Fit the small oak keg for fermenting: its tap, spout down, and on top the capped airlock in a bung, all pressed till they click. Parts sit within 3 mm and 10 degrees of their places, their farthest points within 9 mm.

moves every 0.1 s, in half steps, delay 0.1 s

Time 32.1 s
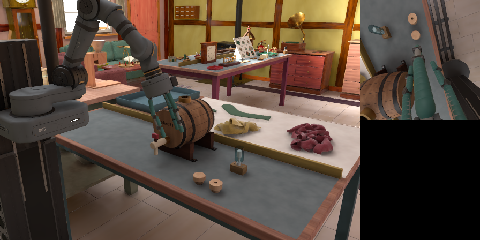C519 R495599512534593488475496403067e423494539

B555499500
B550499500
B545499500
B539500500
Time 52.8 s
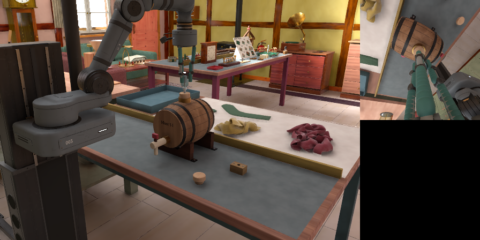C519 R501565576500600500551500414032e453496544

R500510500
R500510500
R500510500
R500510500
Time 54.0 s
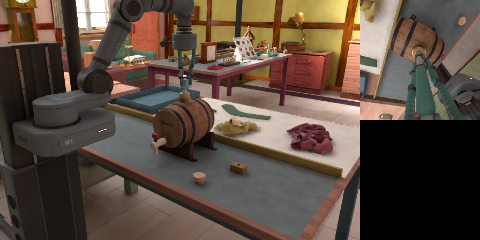C519 R501569576500600500551500414032e452496544

hold
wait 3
R500500500501500502500
R500498500
hold
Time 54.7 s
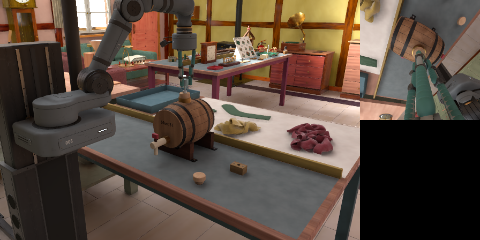C519 R502569576500600500551500414032e453496544

hold
R498498501500500500524
hold
hold
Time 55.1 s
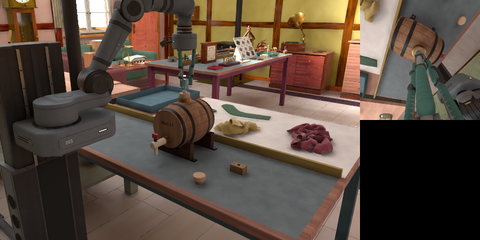C519 R501568576500600500551500414036e452496544

hold
hold
hold
R500490500
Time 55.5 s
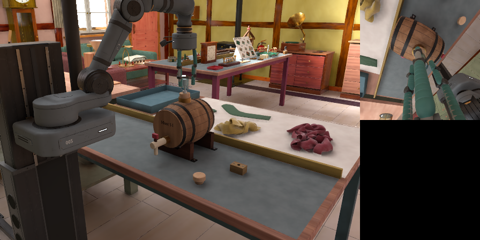C519 R501568576500600500551500414056e452496544

R500474500
R496450498
R487426497502500499500
R464428504506496495500
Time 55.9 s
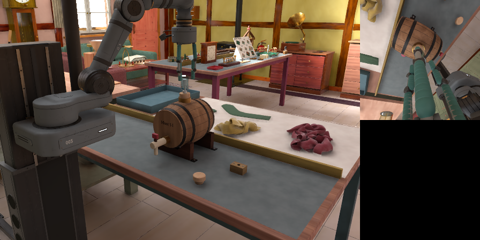C519 R501560576500600500551500414056e453496543

R432452512511488488500
R415490526514482483500
R421534539516482482500
R441568548516482482500
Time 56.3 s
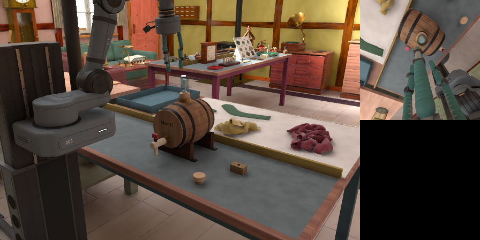C519 R486553580510599510559502419056e437489537

R460584549514482483500e430492490
R471590547511482485500e461496506
R476594546504480489500e497500515
R483598545499480493500
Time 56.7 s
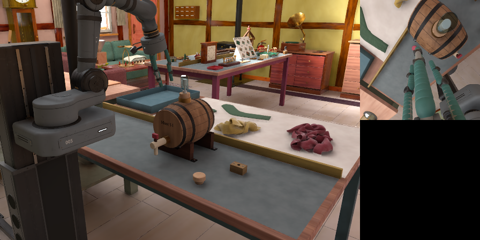C519 R477572590520596522570502428056e422487534

R492600543496482498500
R492600540493482504500e555520561
R493602539489480506500e564530569
R500604534488480507500
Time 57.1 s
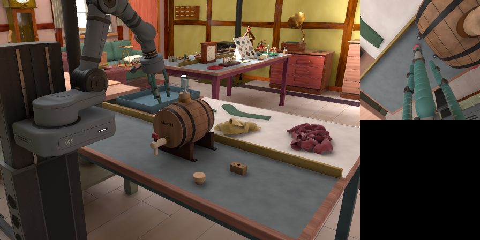C519 R474594600518596520579498439056e429489545

R501606533488480510500
R502604527488482510500
R503598523491484508500
R504580517494488505500
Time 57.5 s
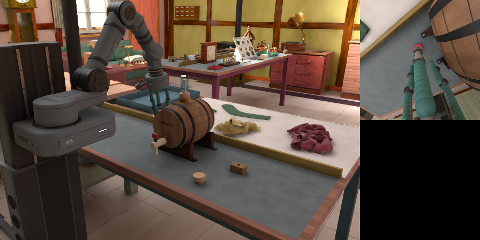C519 R474616606509599512587498450056e443500562

R505558509
R505534503
hold
R500502500
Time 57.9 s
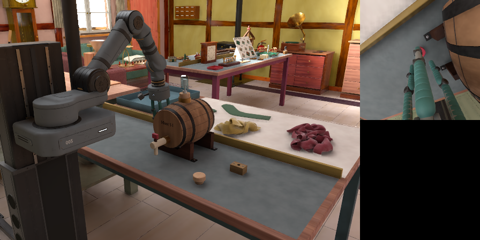C519 R475627608506599510588499453056e449508570

hold
hold
R503508500497498503500
R504520502494496505500
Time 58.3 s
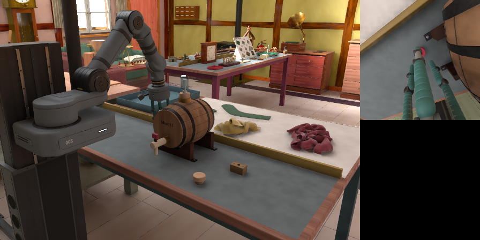C519 R475627608506599510589499454056e449508570

R507532502489494506500
R508540504488494507500
R505542503489496506500
R503538500493496504500
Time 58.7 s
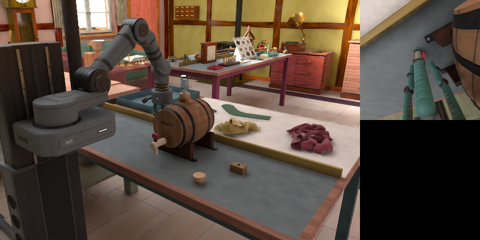C519 R476635609501600502590500457056e453516575

R501530502
R501520502
R500510500
hold
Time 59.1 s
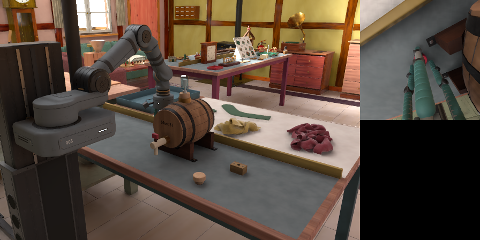C519 R477641609500600500591500459056e455522578

hold
hold
R500500500500500500460
R500500500500500500460
R500500500500500500460
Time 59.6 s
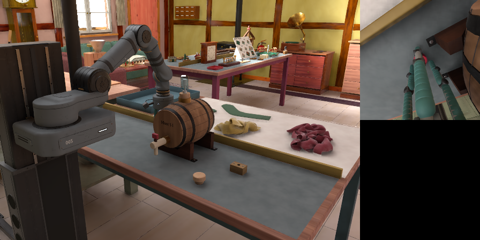C519 R477641609500600500591500458054e455522578

R500500500500500500460
R500500500500500500460
R500500500500500500490
R500500500500500500490
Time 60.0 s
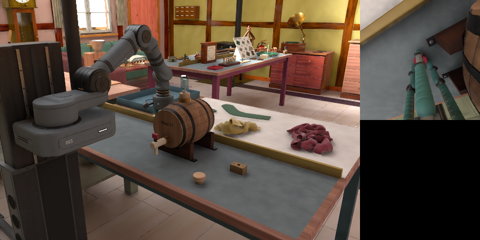C519 R477641609500600500591500458040e455522578

R500500500500500500490
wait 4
R498484501
R498466501502500499500
R496442501505500496500
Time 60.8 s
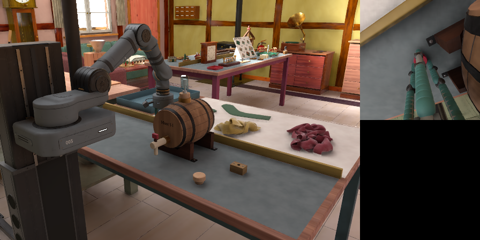C519 R477639609500600500591500459040e455521578

R493420498509500495500
R494408492514500491500
R495404488518500488500
R496402483519500485500
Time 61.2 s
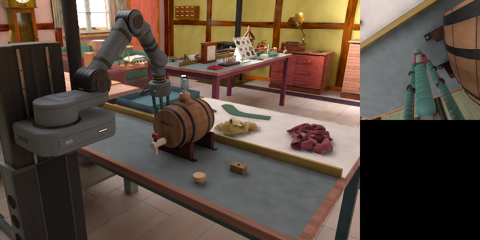C519 R475621608507599510591498459040e449508569

R497402477517500486500e441434425
R498404473517500489500
R499404470512500490500
R504406463506500495500
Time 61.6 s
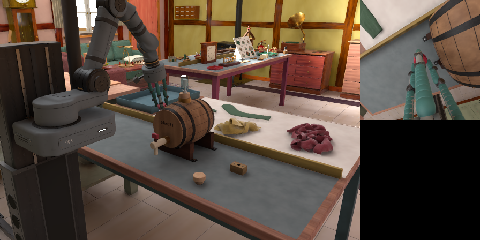C519 R475599603517596524591494458040e436492551

R505408459
R510410458
R514412457496500501500
R519414454491500505500
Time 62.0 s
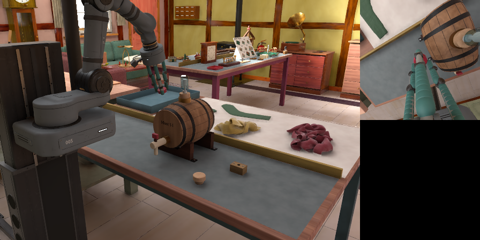C519 R476578594518595526591494458040e428487534

R525416451488502510500
R535420451483502514500
R543426452479500515500
R557436456477500516500
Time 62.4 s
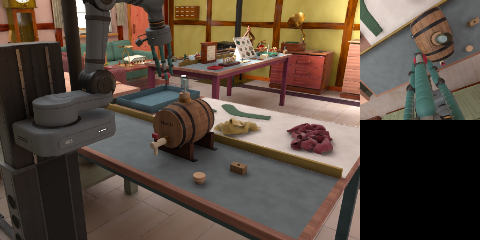C519 R482559583511598516591496458040e431487529

R568450463479500515500
R575478475482500512500
R574506486486502509500
R550524498492502506500
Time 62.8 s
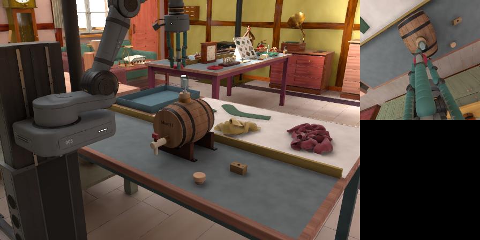C519 R497551576501600502591500459040e450492537

R523530502
R506520501
hold
hold
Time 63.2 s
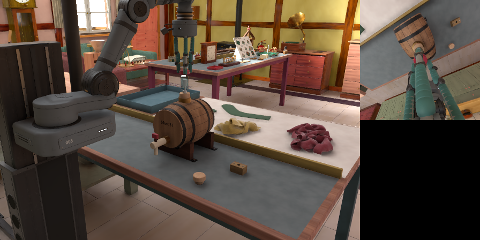C519 R501556576499600500591500458040e457496541

hold
R501502502
R501504502
R502506499
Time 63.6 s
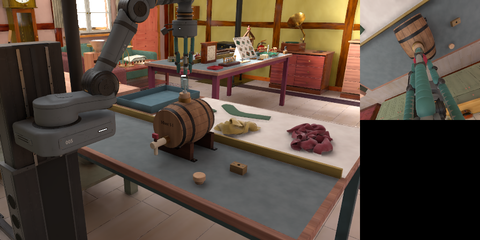C519 R501556576500600500591500458040e457496540

R502508499
R500508500
R500510500
R500508500
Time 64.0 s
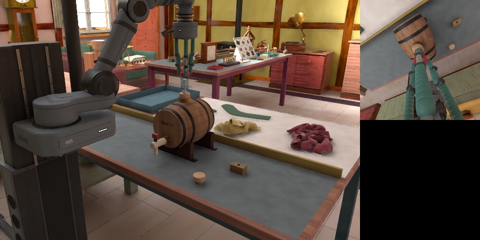C519 R502558576500600500591500458040e457496540

R500508500
R500508500
R500508500
R500508500
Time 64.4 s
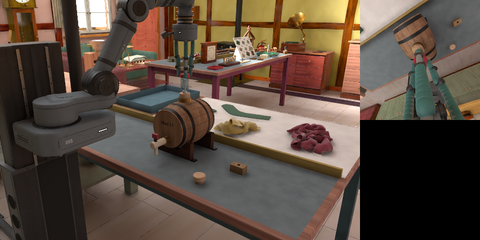C519 R502560576499600500591500458040e457496540

R500506500
hold
hold
R501500502500500500500
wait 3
R500500500500500500510
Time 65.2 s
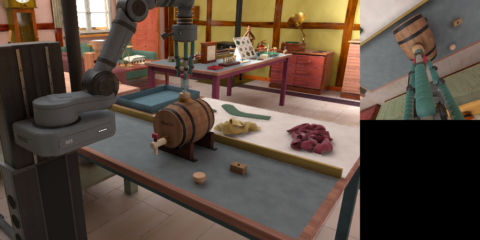C519 R502560576500600500591500458040e456496540

R500500500500500500508
hold
hold
R500498500
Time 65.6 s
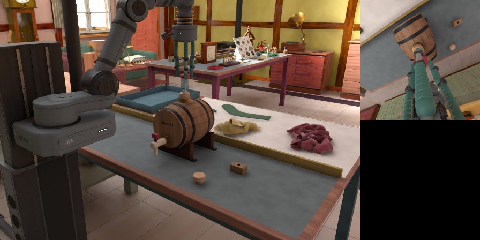C519 R502560576500600500591500458048e456496540

R500490500
R500484500
R500482500
R500482500
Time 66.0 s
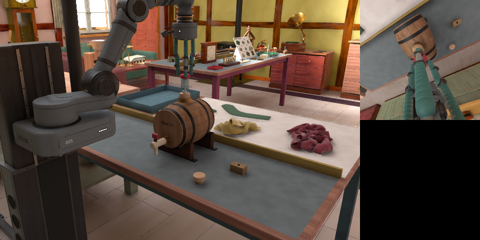C519 R502558576500600500591500458048e457496540

hold
hold
hold
R500500500500498500466
hold
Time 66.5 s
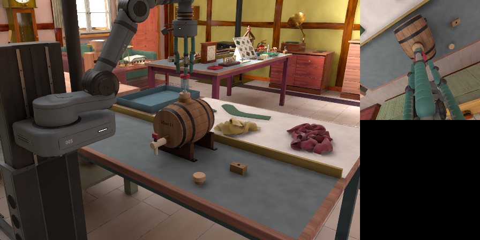C519 R502556576500600500591500458048e457496540

hold
hold
hold
hold
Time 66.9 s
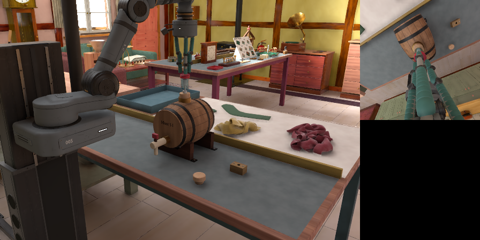C519 R502556576500600500591500459023e457496540

hold
R500504500
R500508500
R500510500
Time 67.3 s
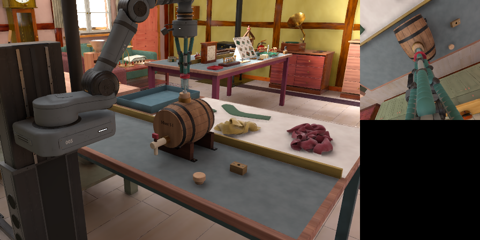C519 R502556576500600500591500459014e457496540

R500510500
R500512500
R500516500
R500518500
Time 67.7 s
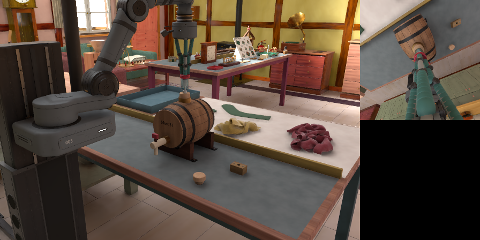C519 R502558576500600501591500459014e457496540

R500524500
R500528500
R501532502
R501534502
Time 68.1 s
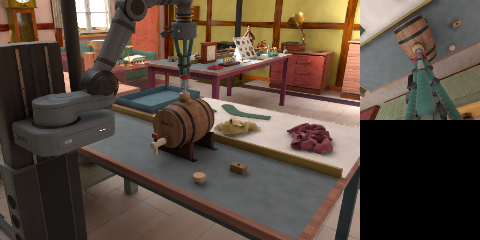C519 R501558576501600501591499459014e456495539

hold
hold
R501518502495500504540
R500500500497500503540
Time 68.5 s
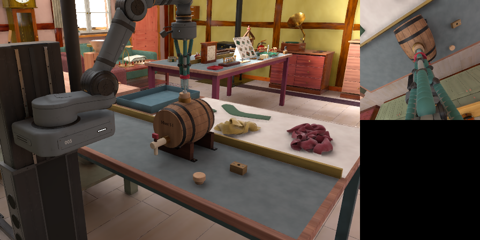C519 R501558576501600501591499459014e456495539

R495470491502500499540
R485438479506500492540
R468428461510500484540
R457438450515500477533
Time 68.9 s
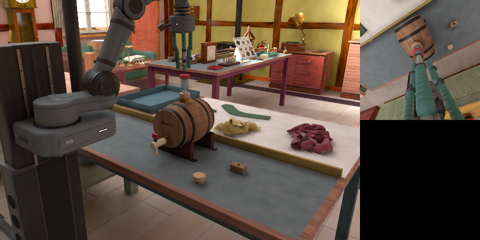C519 R499549573505600504591497459042e454494537

R457448448515500477500
R462458454513500481500
R473472468510500487500
R483484480506500492500e458498475
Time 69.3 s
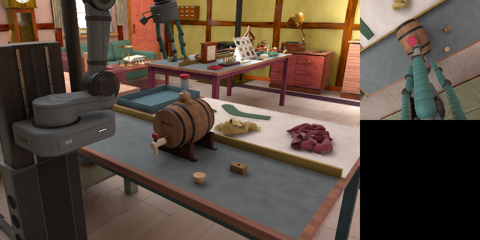C519 R491538562521597515590487458070e433486519

R492492491
hold
hold
hold
